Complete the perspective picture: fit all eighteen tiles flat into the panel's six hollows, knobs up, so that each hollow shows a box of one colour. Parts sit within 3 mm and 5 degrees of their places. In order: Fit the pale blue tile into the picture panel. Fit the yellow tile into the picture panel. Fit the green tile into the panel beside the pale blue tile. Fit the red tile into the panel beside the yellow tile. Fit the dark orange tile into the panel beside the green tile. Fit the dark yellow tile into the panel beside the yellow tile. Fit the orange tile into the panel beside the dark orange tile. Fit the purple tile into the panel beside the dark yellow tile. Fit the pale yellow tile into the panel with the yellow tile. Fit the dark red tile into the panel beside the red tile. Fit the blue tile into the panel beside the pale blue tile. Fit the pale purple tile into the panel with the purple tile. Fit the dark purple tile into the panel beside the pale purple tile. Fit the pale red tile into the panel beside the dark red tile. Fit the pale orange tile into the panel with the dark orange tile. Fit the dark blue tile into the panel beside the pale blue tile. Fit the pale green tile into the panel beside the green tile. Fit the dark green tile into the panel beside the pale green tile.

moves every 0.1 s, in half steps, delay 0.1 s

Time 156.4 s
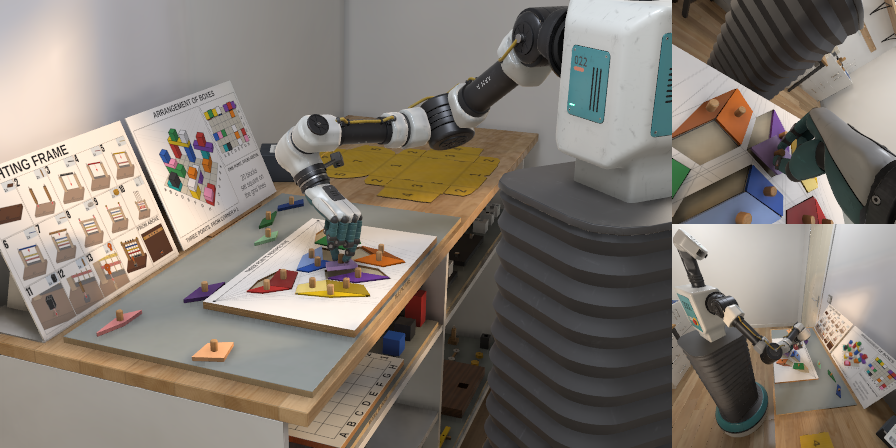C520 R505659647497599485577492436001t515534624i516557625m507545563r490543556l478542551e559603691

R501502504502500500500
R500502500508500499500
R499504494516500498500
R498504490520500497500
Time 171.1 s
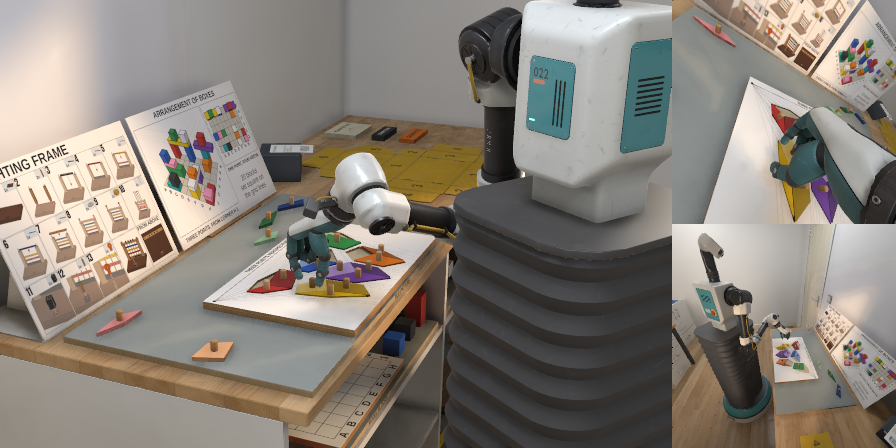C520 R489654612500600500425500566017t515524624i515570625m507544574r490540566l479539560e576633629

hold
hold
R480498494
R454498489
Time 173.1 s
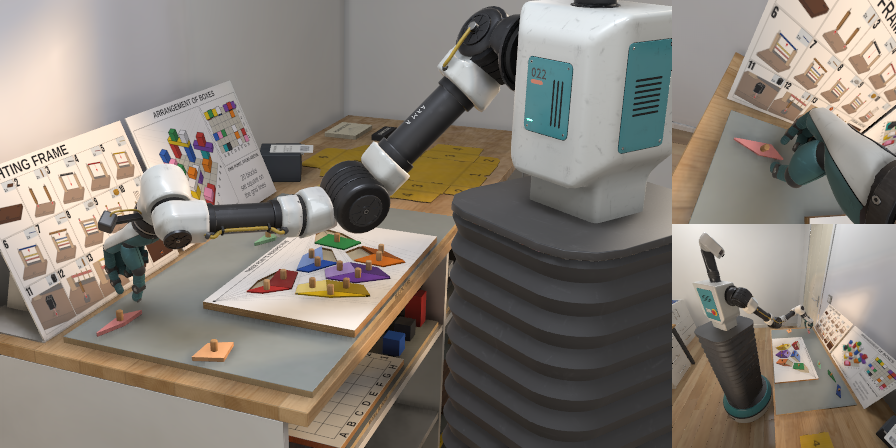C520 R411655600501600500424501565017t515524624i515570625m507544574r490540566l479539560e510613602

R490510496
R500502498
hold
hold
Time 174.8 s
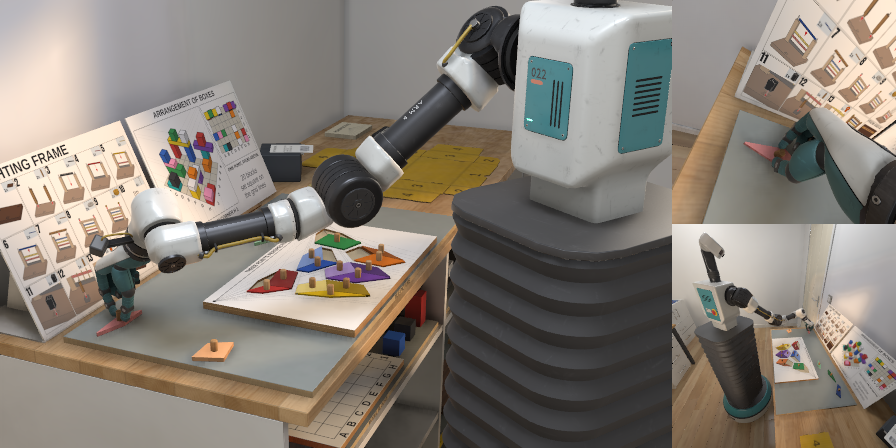C520 R408665599500600500424500565005t515532624i516560625m507544574r490540566l479539560e507610598

Rt500503499i500498499r500500499
Rt500507498i501493498m500500498r500500498l500500498
R502494500t500508497i501492497m500500497r500500497
R502478500m500500497r500500497l501500497
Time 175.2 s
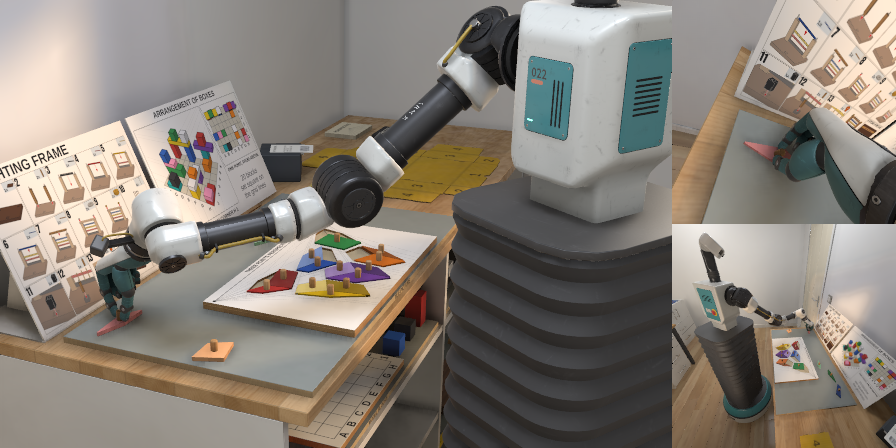C520 R408665600500600500424500565001t515535624i516558625m507544573r490540565l479539559e507610598

R504462500500498500500t501507498m500500497r500500497
R508450502500492500500i501493498m500500497r500500497l501501498
R514450504500486500500m500500497r500500497l500500498
R522456511500470500500
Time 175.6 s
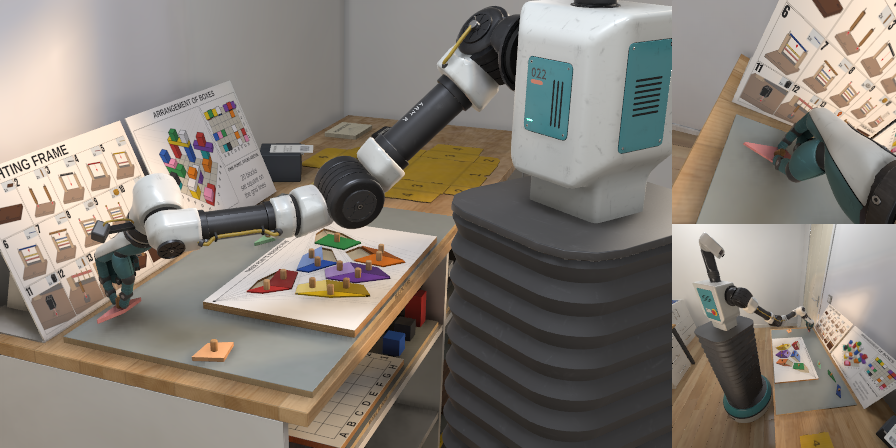C520 R408658600500600500422500562001t515535624i516557625m507544569r491540561l479540556e507611600

R532464517500452498500m500500497r500500497l500500498
R543478525502436498500
R549488527502428500500m500500497l500501498
R553496527502426500500m500500497r499501498l500501498
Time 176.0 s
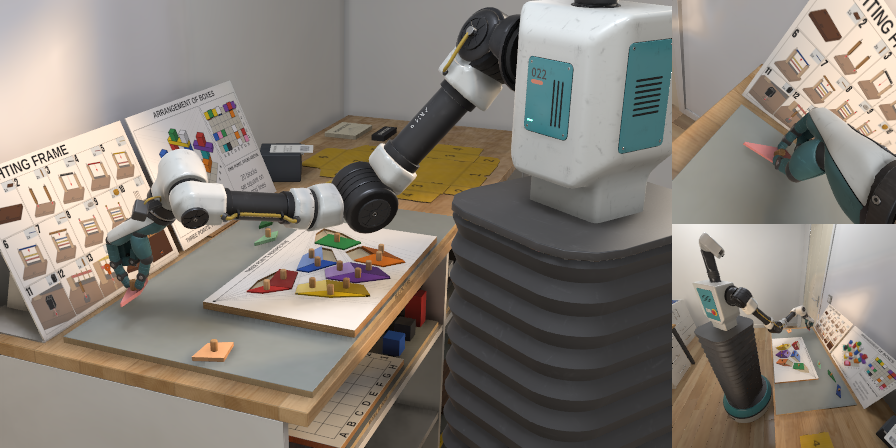C520 R415652604501600501405500530001t515535624i516557625m507544566r491540558l479540553e514617613

R551496525502424498500
R551496525502424498500
R551496527502422500500m500501499r500502499l500501499
R553496525502424500500
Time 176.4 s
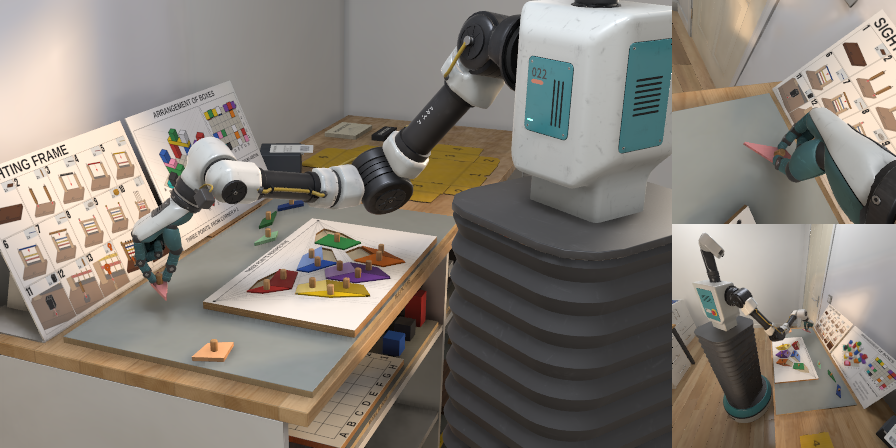C520 R425652609500600504403501477001t515535624i516557625m507544564r490541557l478541552e523618637

R553496527502424500500
R551496527500424500500
R549496527500424500500
R549496527500426500500
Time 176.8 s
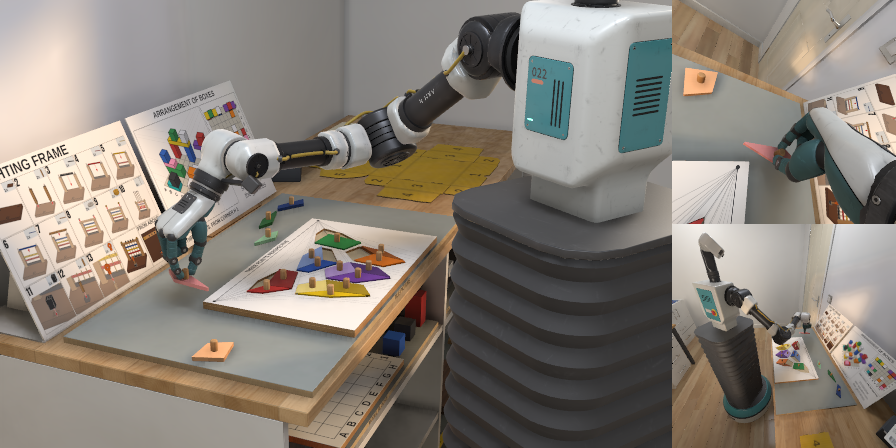C520 R436652615497600505429501430001t515535624i516557625m507545563r490542556l478542551e527604661

R549496529500426502500
R549496531500424502500
R549496529500424502500
R549496529500424502500
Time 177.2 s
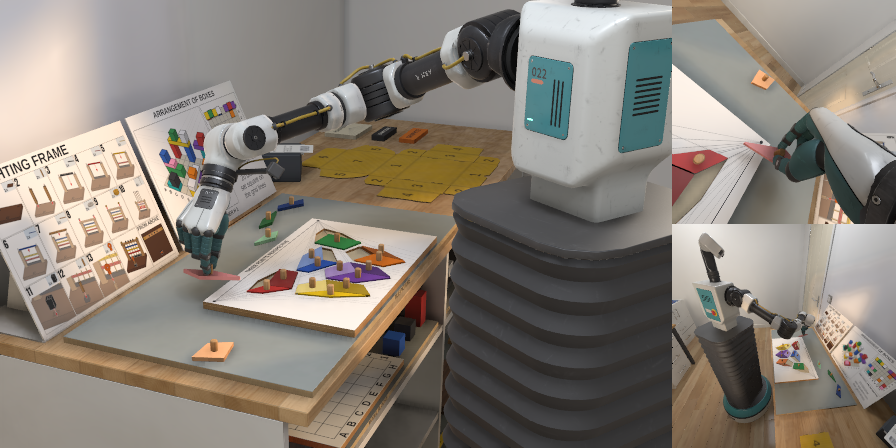C520 R446652620493600503475501403001t515535624i516557625m507545563r490542556l478542551e524585673

R549496529500424502500
R547496531500424502500
R549496531500426500500
R549496531500426500500
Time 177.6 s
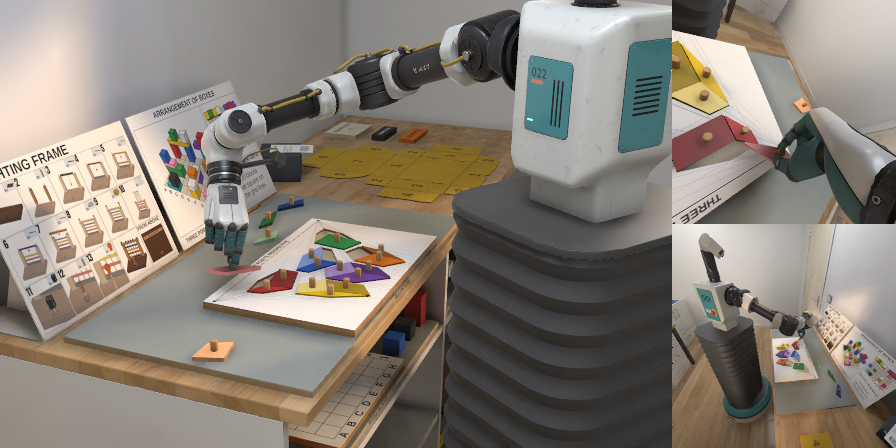C520 R456652626490599499529502404001t515535624i516557625m507545563r490542556l478542551e522579674

R549496531500426502500
R543496527500434502500
R535498523500446500500
R522502513500464500500
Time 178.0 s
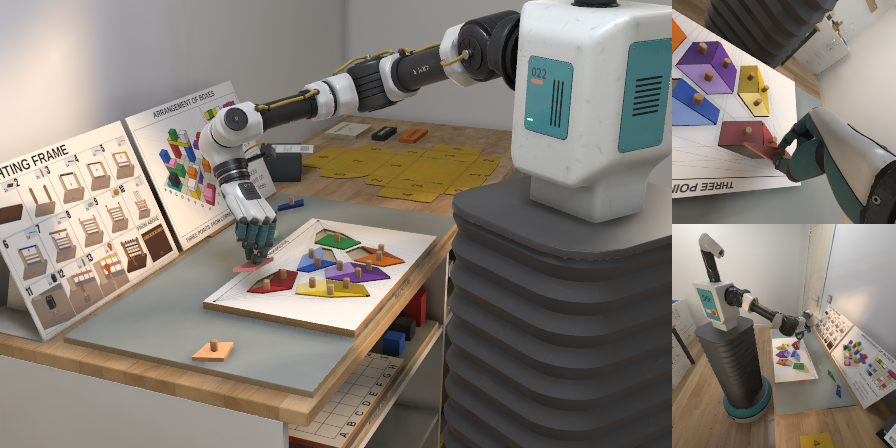C520 R465652631490599493571502429001t515535624i516557625m507545563r490542556l478542551e522581674

R514506508500478500500
R508504504502490500500
hold
hold
